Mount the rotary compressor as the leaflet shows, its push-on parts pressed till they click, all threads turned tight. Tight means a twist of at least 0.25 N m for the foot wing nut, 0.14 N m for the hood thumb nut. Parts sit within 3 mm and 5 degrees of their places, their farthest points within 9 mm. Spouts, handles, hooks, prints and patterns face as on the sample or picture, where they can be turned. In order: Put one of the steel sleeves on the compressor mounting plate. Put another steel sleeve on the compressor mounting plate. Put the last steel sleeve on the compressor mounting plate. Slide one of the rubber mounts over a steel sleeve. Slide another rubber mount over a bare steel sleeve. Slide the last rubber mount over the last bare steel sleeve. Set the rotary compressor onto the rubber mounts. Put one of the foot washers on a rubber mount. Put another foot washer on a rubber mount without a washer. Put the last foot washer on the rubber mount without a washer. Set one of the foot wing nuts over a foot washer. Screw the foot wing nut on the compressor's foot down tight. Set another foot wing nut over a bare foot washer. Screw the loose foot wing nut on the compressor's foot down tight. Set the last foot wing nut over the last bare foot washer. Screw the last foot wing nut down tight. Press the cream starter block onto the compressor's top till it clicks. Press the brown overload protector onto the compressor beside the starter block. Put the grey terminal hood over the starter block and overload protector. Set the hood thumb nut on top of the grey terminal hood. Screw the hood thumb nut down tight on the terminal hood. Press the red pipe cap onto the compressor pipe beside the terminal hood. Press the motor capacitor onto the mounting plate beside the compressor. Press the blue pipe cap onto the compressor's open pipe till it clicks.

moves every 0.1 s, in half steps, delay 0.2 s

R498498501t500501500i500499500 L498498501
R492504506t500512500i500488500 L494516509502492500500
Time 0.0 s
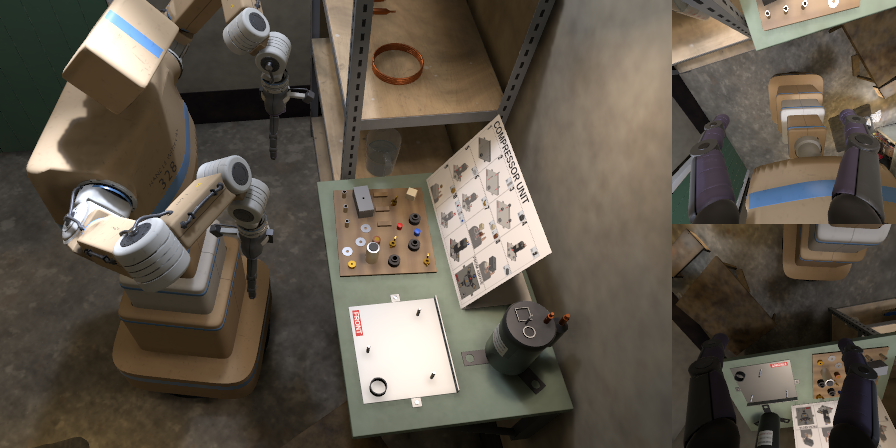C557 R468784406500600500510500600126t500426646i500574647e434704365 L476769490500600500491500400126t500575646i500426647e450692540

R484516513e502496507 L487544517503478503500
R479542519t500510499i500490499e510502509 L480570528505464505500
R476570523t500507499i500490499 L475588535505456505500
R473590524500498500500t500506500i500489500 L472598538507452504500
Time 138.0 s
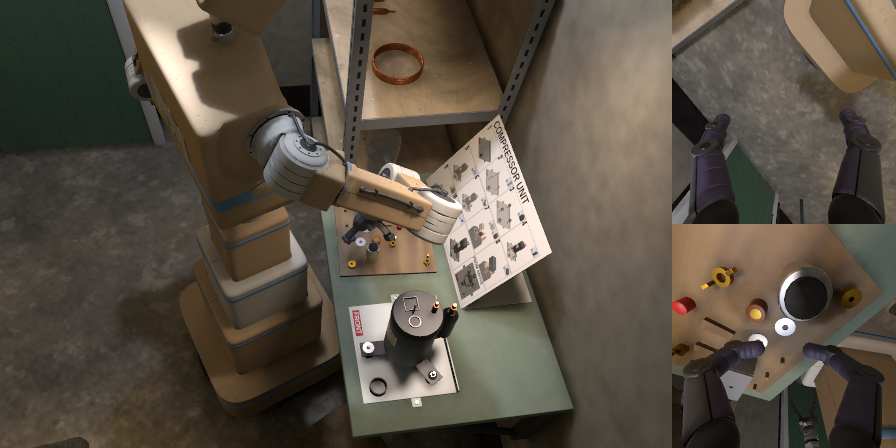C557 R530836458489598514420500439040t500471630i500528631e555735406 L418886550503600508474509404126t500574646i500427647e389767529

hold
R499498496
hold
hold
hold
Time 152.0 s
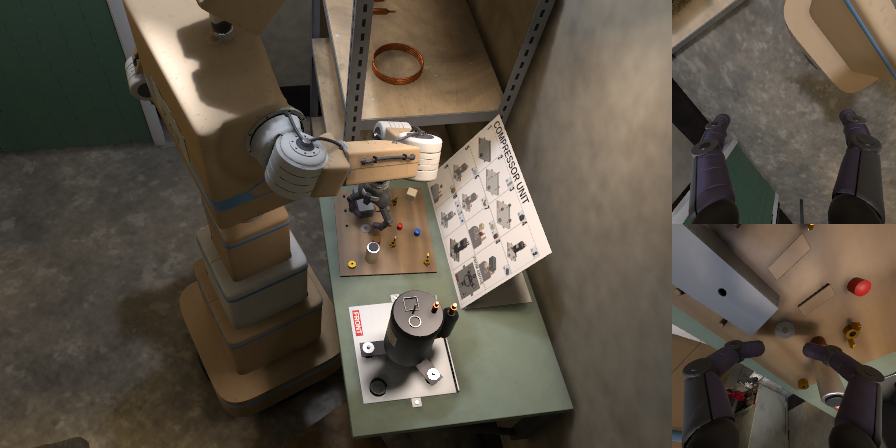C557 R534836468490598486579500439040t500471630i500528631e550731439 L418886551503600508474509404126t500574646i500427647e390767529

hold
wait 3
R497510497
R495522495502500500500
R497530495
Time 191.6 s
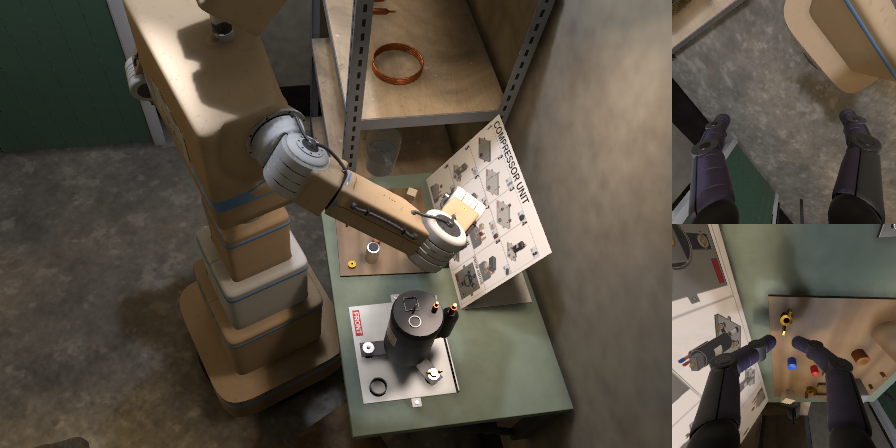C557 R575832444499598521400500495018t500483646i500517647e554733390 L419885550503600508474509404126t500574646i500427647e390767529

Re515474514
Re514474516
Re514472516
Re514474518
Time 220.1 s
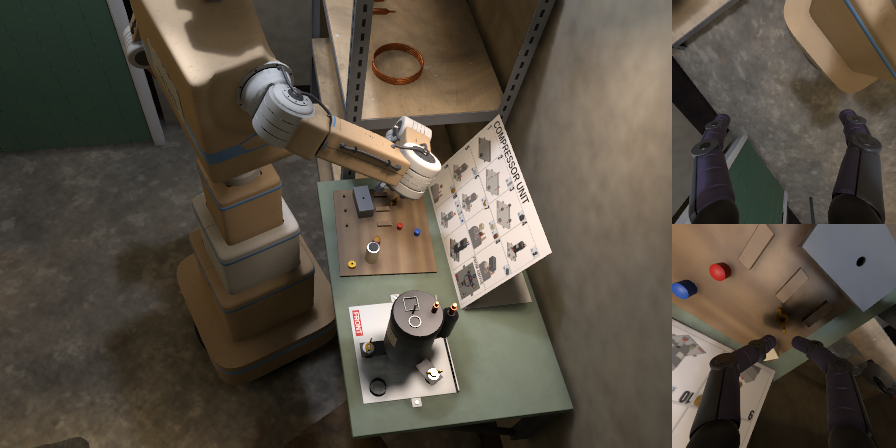C557 R556833493515598515428500569017t500483646i500517646e548736434 L412886580503600508474509404126t500574646i500427647e383767559

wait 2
R500512498
R500526498
R498530500
R498522500
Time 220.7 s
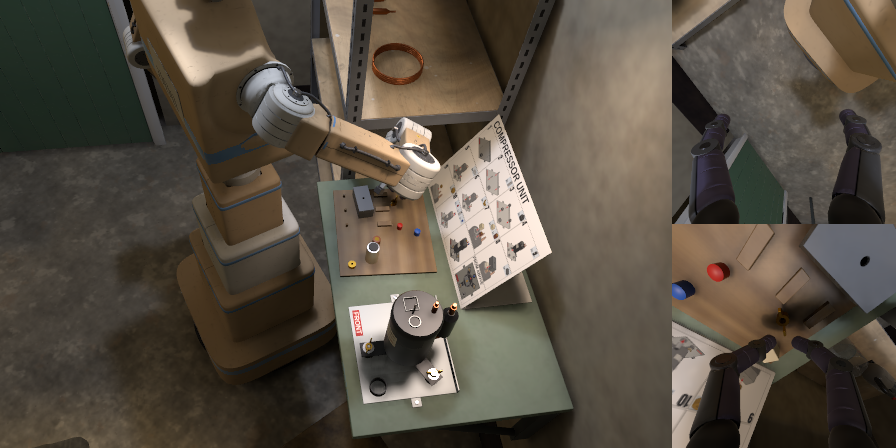C557 R557835492515598515428500569017t500483646i500517646e547738435 L412886580503600508474509404126t500574646i500427647e383767559

R499512498
hold
hold
hold
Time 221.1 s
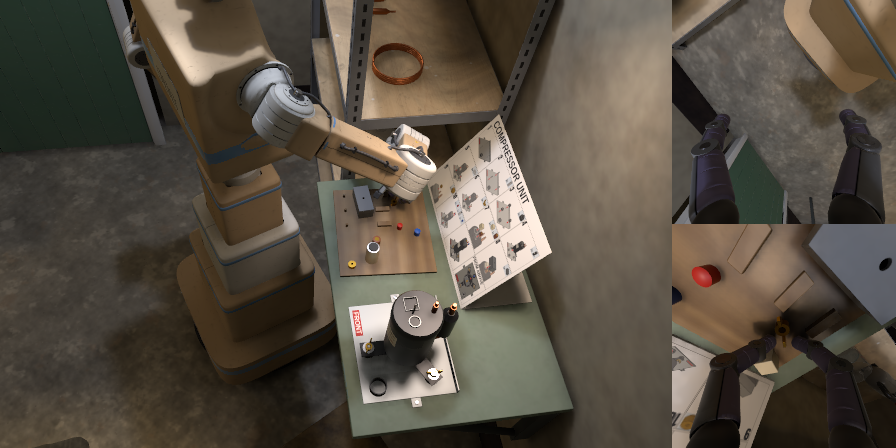C557 R557839492515598515428500569017t500483646i500517646e546740436 L412886580503600508474509404126t500574646i500427647e383767559

Rt500505500i500496500
hold
Rt500505500i500495500
Rt500505500i500495500
Rt500505500i500495500
Rt500505500i500495500
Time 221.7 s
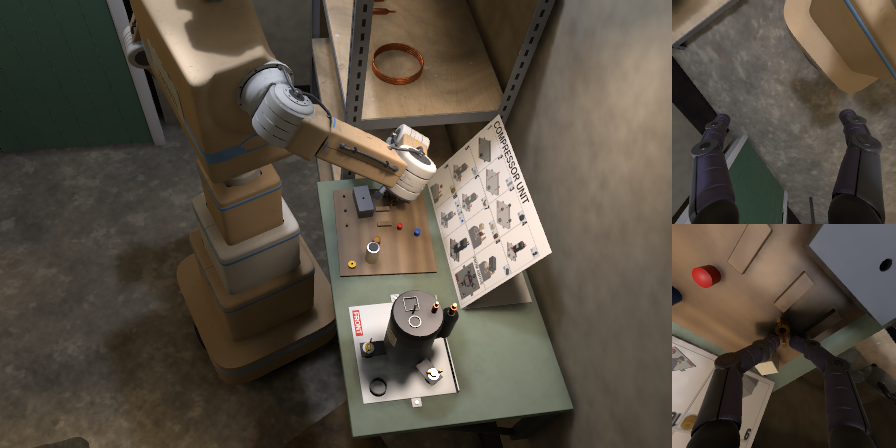C557 R557839492515598515428500569006t500489646i500512646e546740436 L412886580503600508474509404126t500574646i500427647e383767559

Rt500505500i500495500
Rt500507497i500489495
Rt500514492i500478488
Rt500519488i500470481
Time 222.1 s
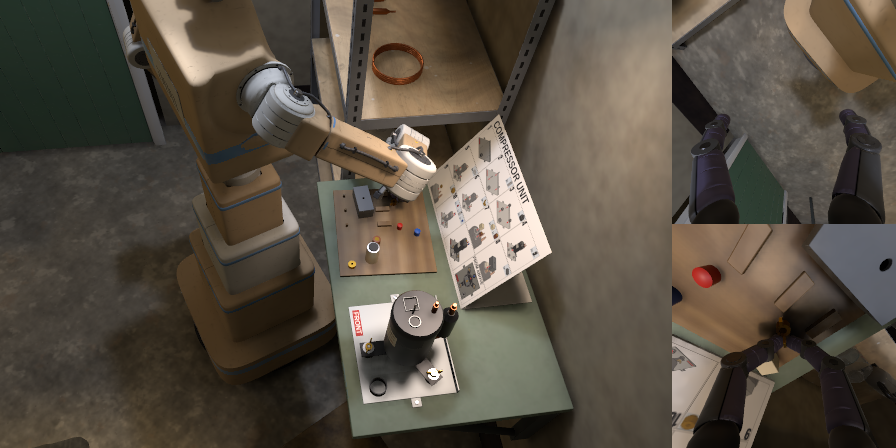C557 R557839492515598515428500569000t500493647i500509647e546740436 L412886580503600508474509404126t500574646i500427647e383767559

R498492500
R498480500t500519489i500470482
R500468494501506502500
R502462486501516504500
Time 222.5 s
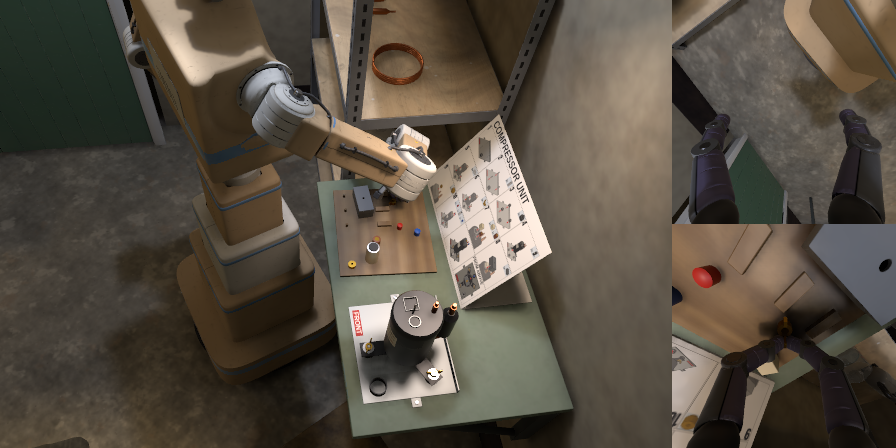C557 R557838492515598515428500569000t500494645i500508646e546739435 L412886580503600508474509404126t500574646i500427647e383767559

R501466471502532509500e510480478
R501472455501550513500
R502480443500562515500
R503486439500568515500
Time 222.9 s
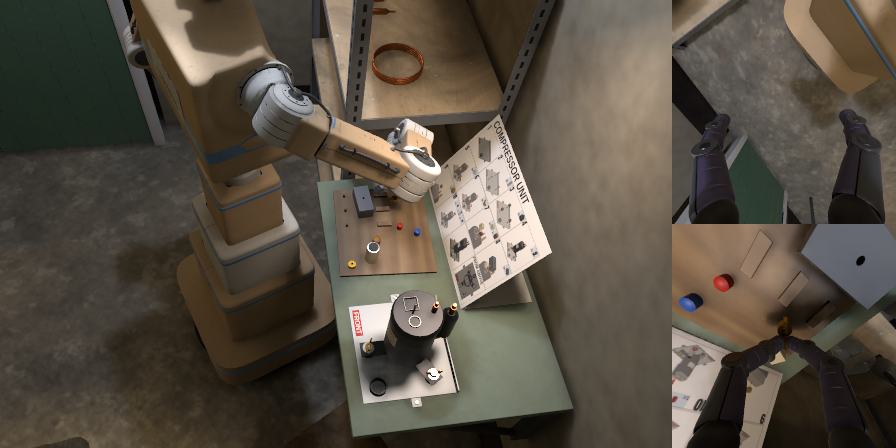C557 R557831488513598514441497581000t500494645i500508646e548735430 L412886580503600508474509404126t500574646i500427647e382767559

R504490437498570514500
R502490435498572514500
R505490433497572512500
R505492431497572512500
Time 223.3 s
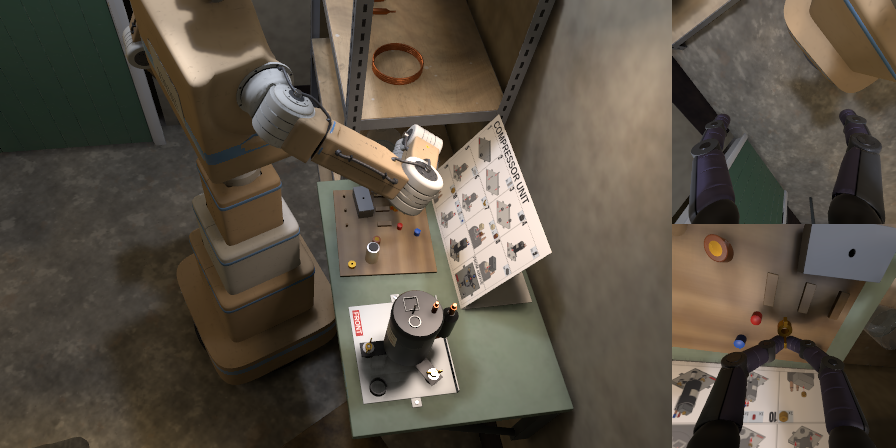C557 R558829473507599508494493600000t500494645i500508646e547735420 L412886580503600508474509404126t500574646i500427647e382767559

R504492429496572509500
R504490427496570509500
R505488425494572509500
R505488423492572508500e491480463
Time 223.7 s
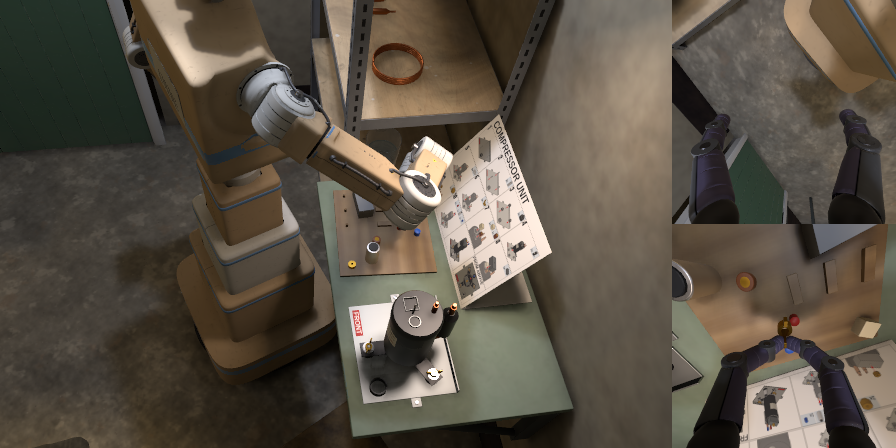C557 R559827458502600502546497589000t500494645i500508646e544733411 L412885580503600508474509404126t500574646i500427647e382767559

R505488423492572506500
R506488421491572504500
R504488420491572504500
R503488422489570503500
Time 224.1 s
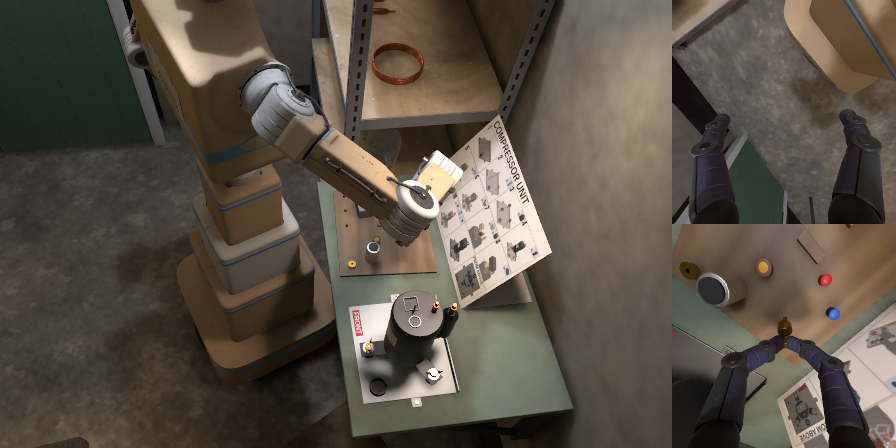C557 R561825441497600497585504553000t500494645i500508646e542729402 L412885580503600508474509404126t500574646i500427647e383767559

R505490425489570501500
R504492427487570501500
R504492427488570499500
R502490426486572498500
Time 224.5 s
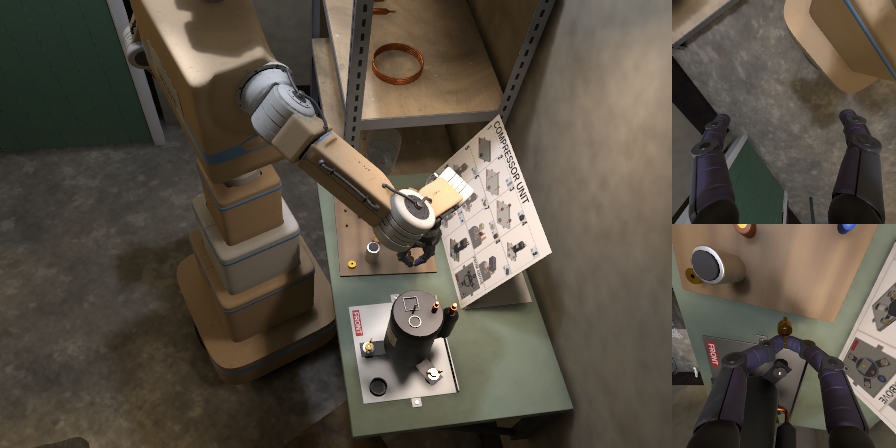C557 R562824426493599492599508510000t500494645i500508646e539726396 L412885580503600509474509404126t500574646i500427647e383767559

R502492428486568498500
R504492429486566497500
R504492435486560497500
R501492449488548497500
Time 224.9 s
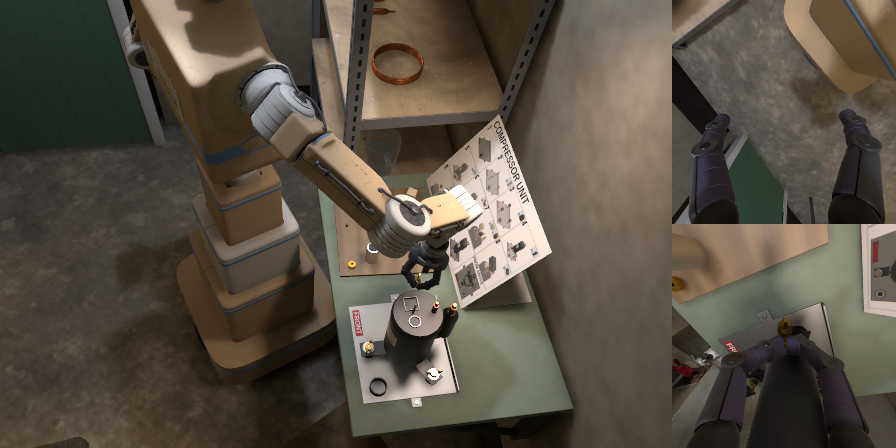C557 R563823410488599488591506458000t500494645i500508646e536724392 L412885580503600509474509404126t500574646i500427647e383767559

R500494467492532498500
R500496485
hold
hold
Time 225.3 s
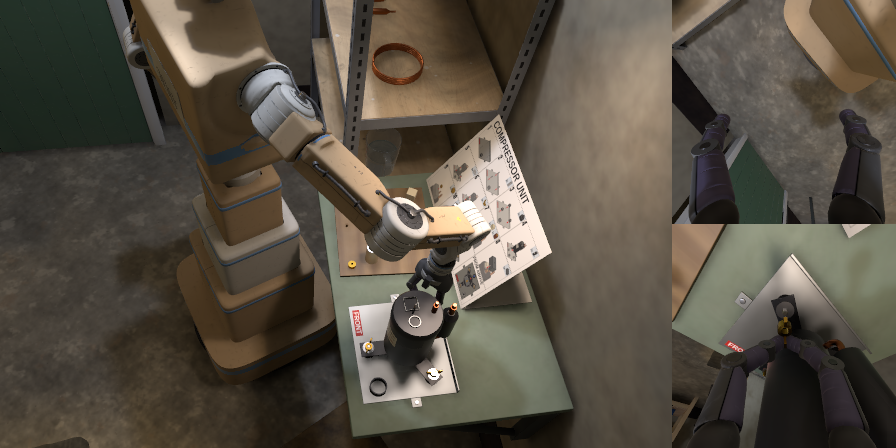C557 R564822401486598485574501432000t500494645i500508646e535724391 L412885580503600509474509404126t500574646i500427647e383767559

hold
hold
R498496501
R497494503
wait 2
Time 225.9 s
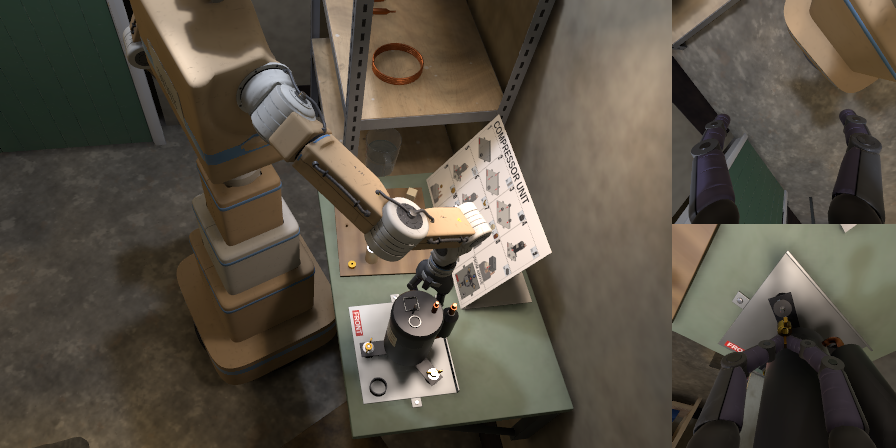C557 R563822401486598485574500433000t500494645i500508646e535724391 L412885580503600509474509404126t500574646i500427647e383767559

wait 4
R495512503497502495500
R495528505496500493500
R495532505496500493500
R497528505495500495500
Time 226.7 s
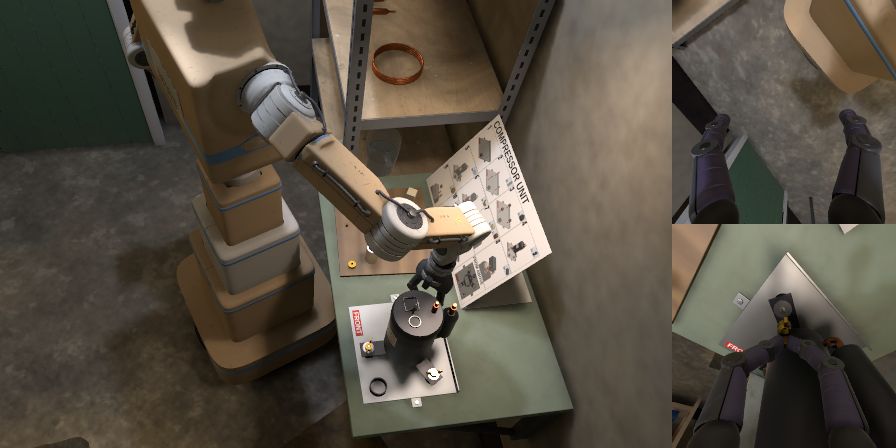C557 R563824401487598484573498432000t500494645i500508646e535725391 L412885580503600509474509404126t500574646i500427647e383767559

R495522503t500518490i500470481
R498512501499500498500
R498506501e503498503
R498504501
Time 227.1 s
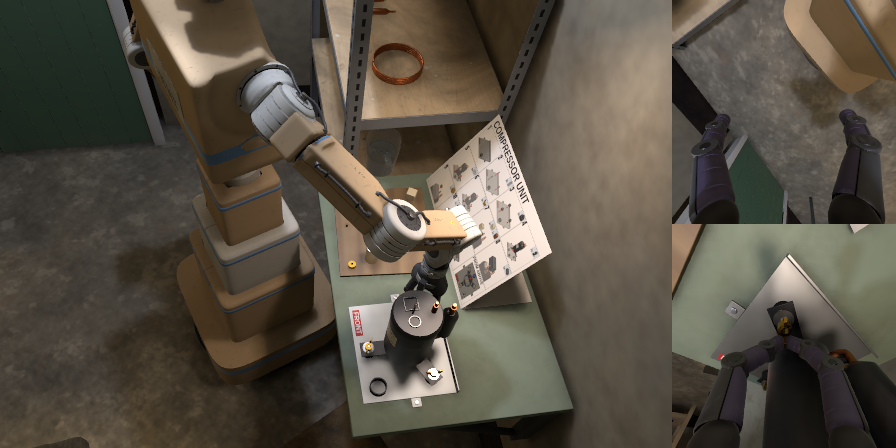C557 R563830401490598481573494432000t500494645i500508646e535728393 L412885580503600509474509404126t500574646i500427647e383767559

R498504500
R498504500
R498502501
hold
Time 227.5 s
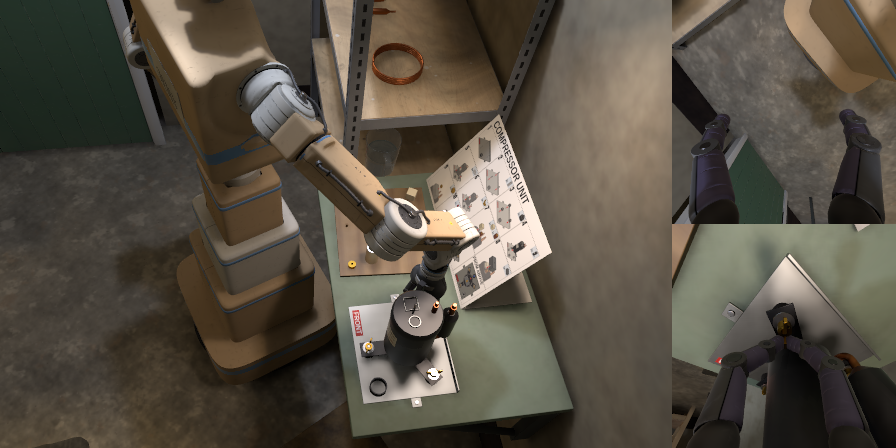C557 R563832402491598481573494432000t500494645i500508646e536728394 L412885580503600509474509404126t500574646i500427647e383767559

hold
Rt500510496i500484492
R498494500t500501500i500499500
R498484500t500498500i500502500
R500472500500496500500t500496500i500504500
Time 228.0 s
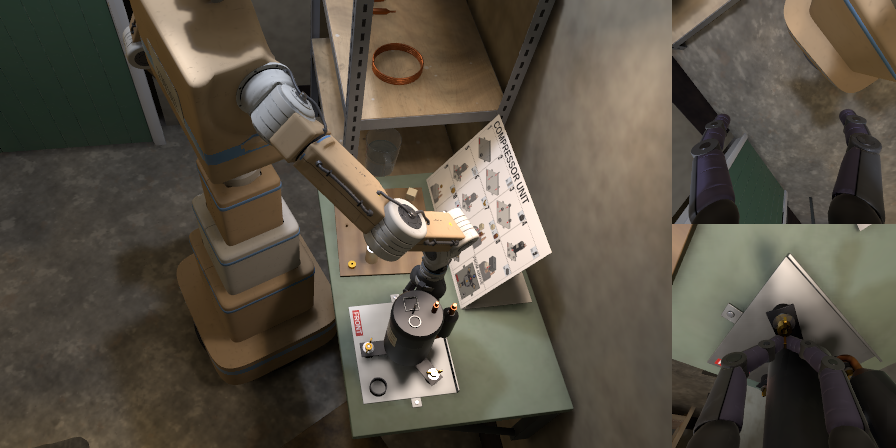C557 R563832402491598481573494432000t500493646i500509647e536728394 L412885580503600509474509404126t500574646i500427647e383767559

R514466495501484502500t500490499i500510499
R528468487501472502500t500480499i500518500
R542480482501466502500t500484500
R544496480501466504500
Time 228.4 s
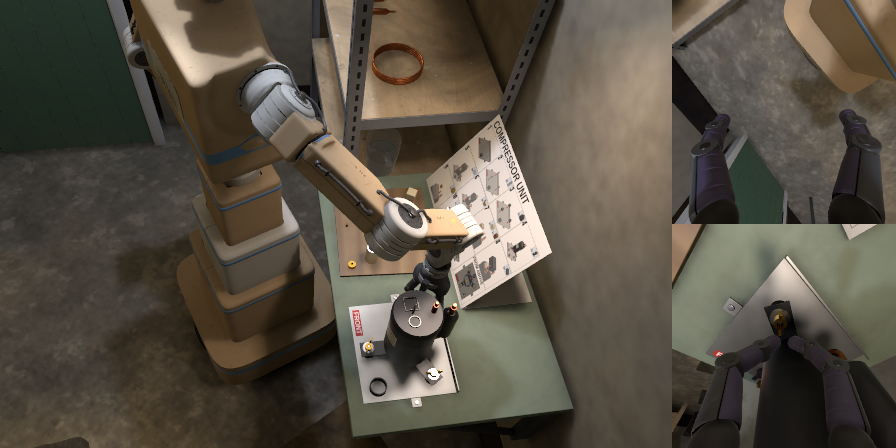C557 R566826400492598481580495441020t500481645i500518646e536725393 L412885580503600509474509404126t500574646i500427647e383767559

R535514486501464504500
R523528491499464504500
R506530500500464502500
R492526506501464502500
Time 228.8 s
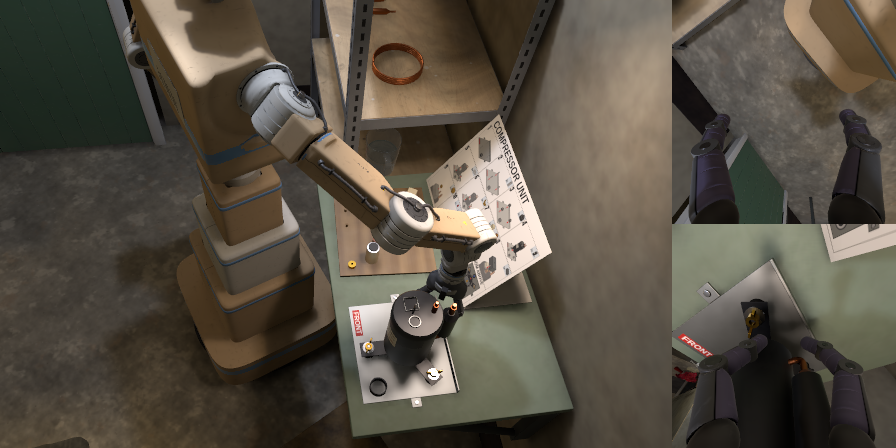C557 R575830397494598480594499467039t500472646i500528646e539728398 L412885580503600509474509404126t500574646i500427647e383767559

R476512512501464504500
R466502520499464504500
R468496529499464504500
R474498539501464504500t500496501
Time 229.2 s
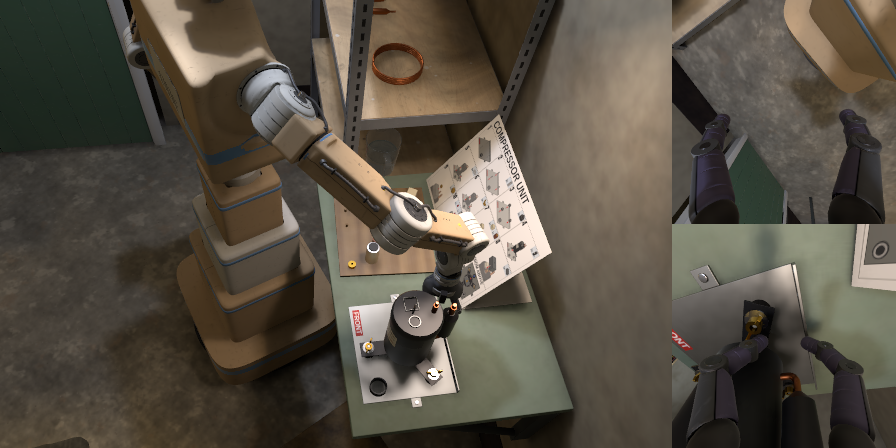C557 R571833399496598479599502489037t500475645i500528646e538729397 L412885580503600509474509404126t500574646i500427647e383767559

R487498544501466504500
R499498545501466504500t500497501
R512498540499474504500
R523498533500482502500
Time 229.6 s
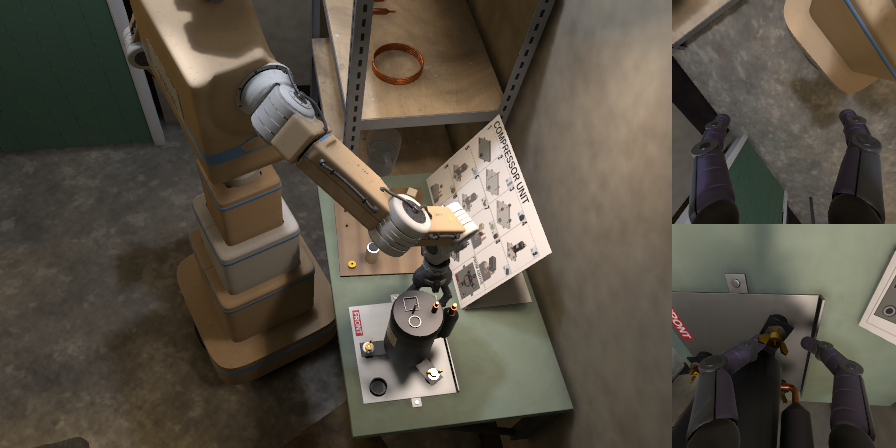C557 R568833407498598478599505516041t500470646i500528646e538729398 L412885580503600509474509404126t500574646i500427647e383767559

R528496520500490502500
R533496506t500504499
R533496492t500505499
R528496480t500507499
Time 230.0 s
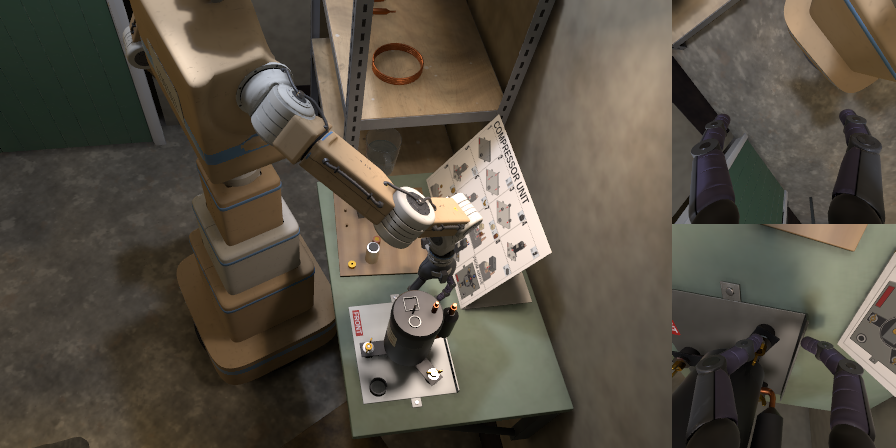C557 R574834410498597477597507525045t500466647i500528646e541731403 L412885580503600509474509404126t500574646i500427647e383767559

R516496469t500507499
R503496464
R489496464
R477498469
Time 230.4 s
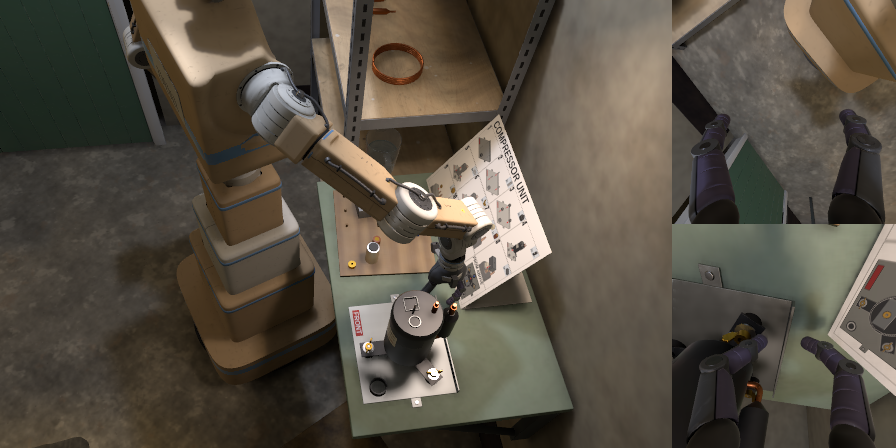C557 R578834406499597478597507524037t500474646i500528646e542731404 L412885580503600508474509404126t500574646i500427647e383767559

R470498480t500498500
R463498491e488486474
R462498505t500495501
R465498516t500493501
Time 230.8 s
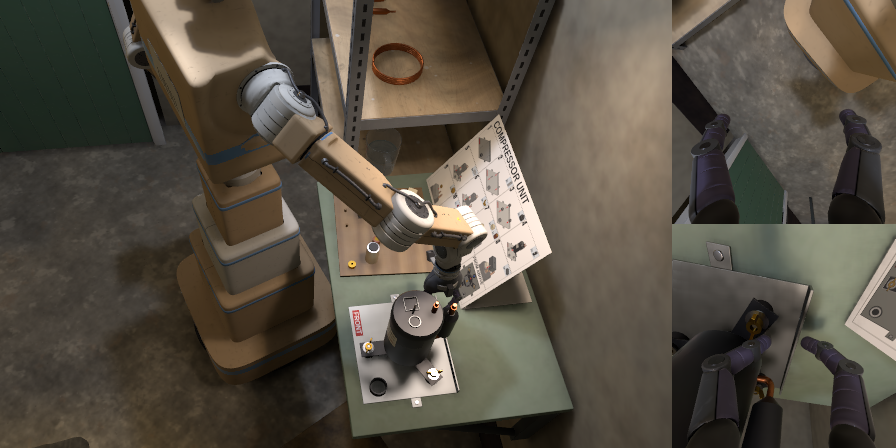C557 R572834401499597477597507524034t500477645i500528646e539729398 L412885580503600509474509404126t500574646i500427647e383767559

R473498526t500493501
R485496535t500494501
R499496537
R511496536
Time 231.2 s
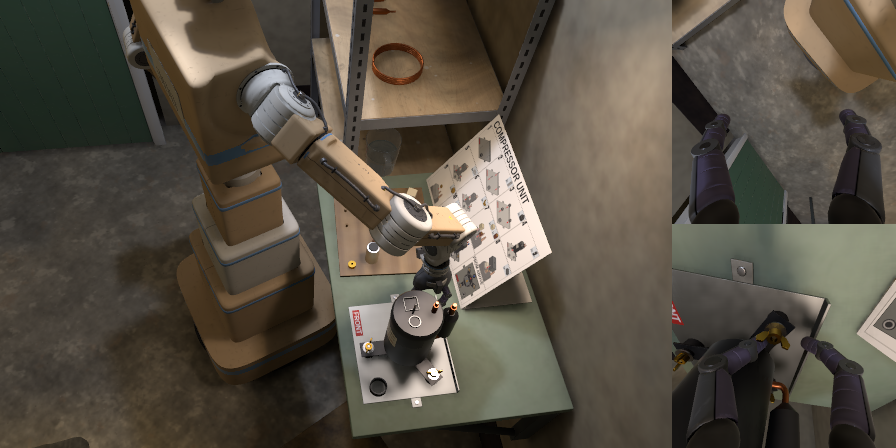C557 R568834406499597477597507525042t500469646i500528646e538728397 L412885580503600509474509404126t500574646i500427647e383767559

R522498528t500501500
R530498518t500503500
R532496504t500505500
R533496494t500506499
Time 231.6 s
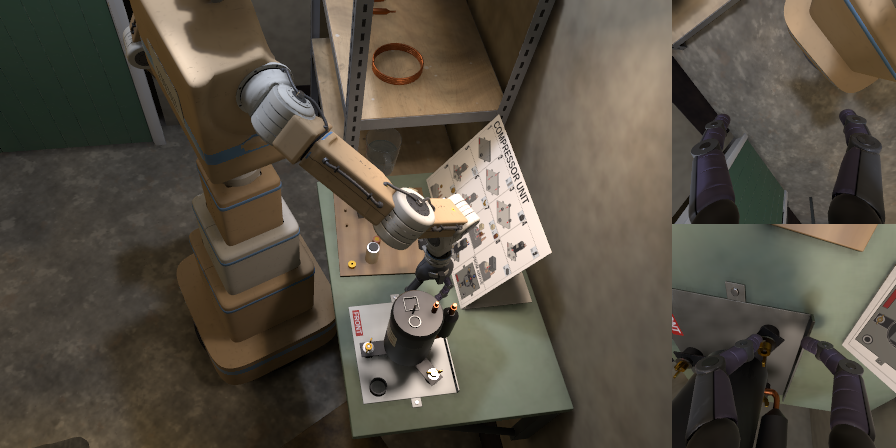C557 R572834410499597477597507525045t500466647i500528646e541730402 L412885580503600509474509404126t500574646i500427647e383767559

R525496482t500507499
R516496471t500507499
R506496477t500506499
hold
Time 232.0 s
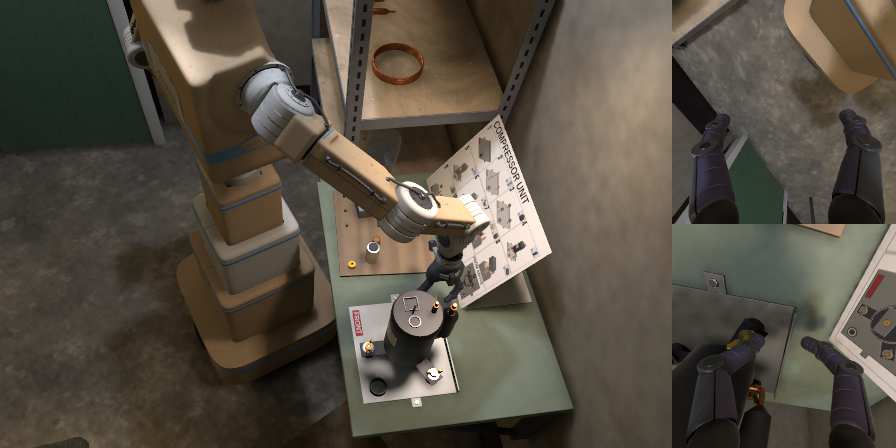C557 R578834407499597478597507524039t500473646i500528646e542731405 L412885580503600508474509404126t500574646i500427647e383767559

Rt500501500
Rt500499500
R499496498
R495498486t500498500
R490498475t500497500
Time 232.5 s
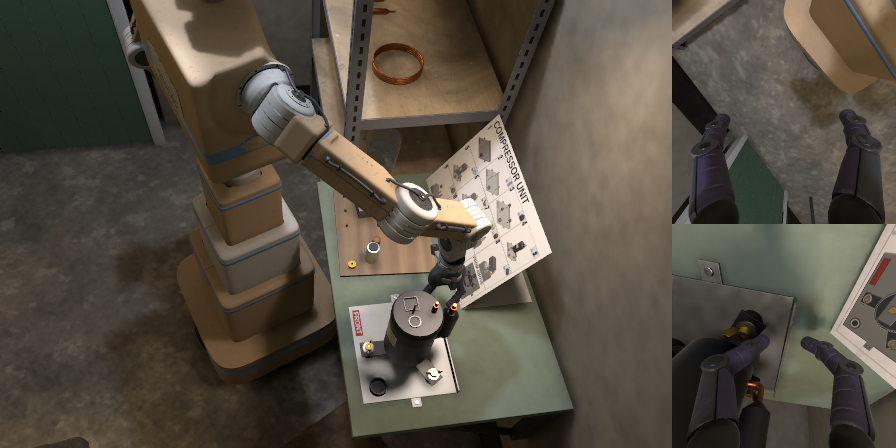C557 R578834406499597477597507524036t500475646i500528646e542730404 L412885580503600508474509404126t500574646i500427647e383767559

R480498472
R471496478t500497501
R463496491t500496501
R462498503t500495501
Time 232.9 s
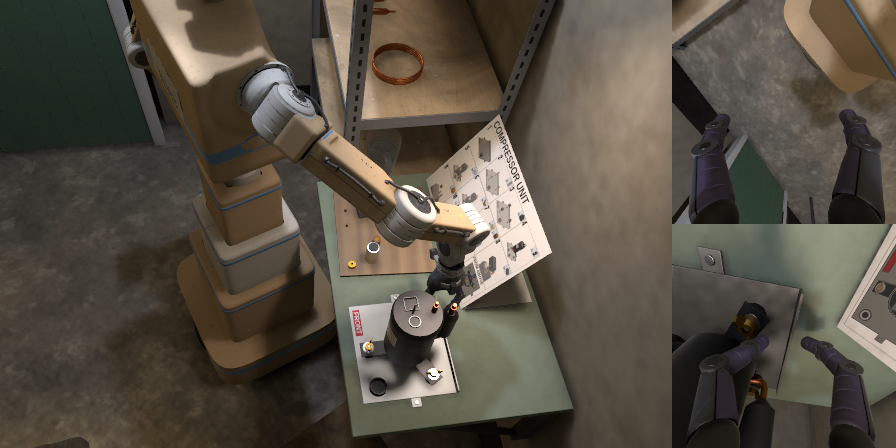C557 R575834402499597477597507524037t500475645i500528646e540729400 L412885580503600509474509404126t500574646i500427647e383767559

R467498516
R472498528t500495501
R485498533t500496501
R497498536t500497501
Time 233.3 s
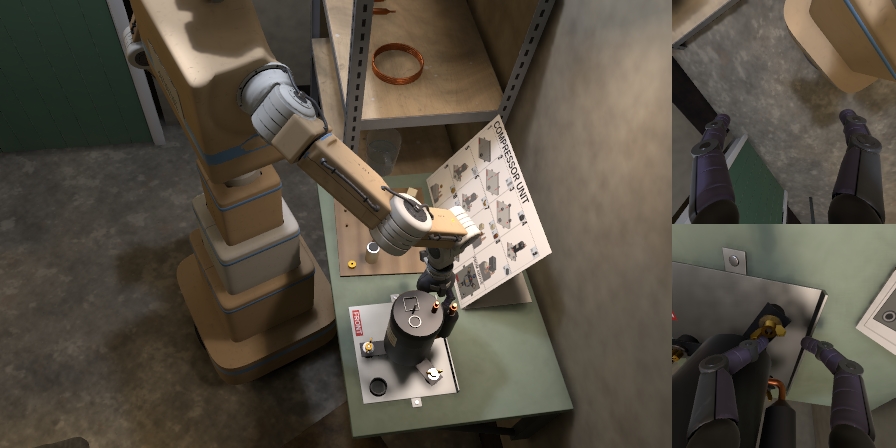C557 R569834403499597477597507524039t500472646i500528646e538729397 L412885579503600509474509404126t500574646i500427647e383767559

R510498534
R522496528t500501500
R530496518t500503499
R533496508t500505499
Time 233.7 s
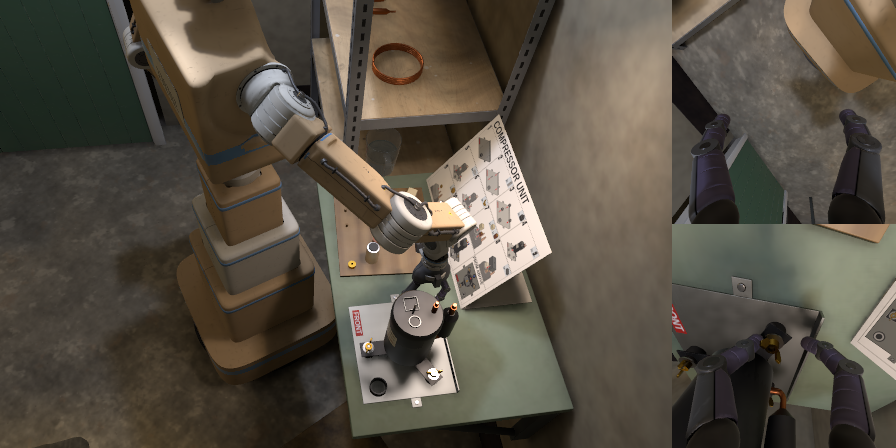C557 R570834410499597477597507525045t500466647i500528646e540730401 L412885580503600509474509404126t500574646i500427647e383767559

R533496494t500507499
R529496483t500508499
R520496470t500508498
R507496465500500498500t500506499
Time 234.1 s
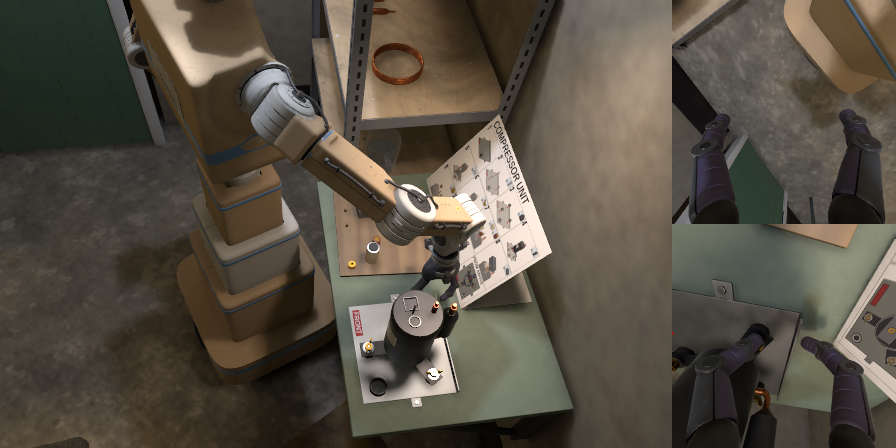C557 R576834410498597478597507524043t500468647i500528646e542731405 L412885580503600508474509404126t500574646i500427647e383767559

R490498465
R481498468
R471496478t500498500
R464496487
